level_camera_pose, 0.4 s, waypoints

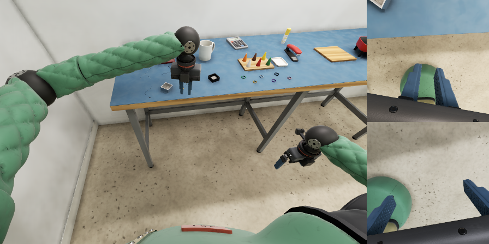R 470 671 305, 0 100 0, 99 0 14, 110. L 9 449 538, 0 100 0, 99 0 -14, 22. Camera 1392, 0 77 63, 100 0 0
R617668326500600500599500514110 L502612385500600500599500486022

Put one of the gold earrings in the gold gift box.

L500614410500600500596500473022
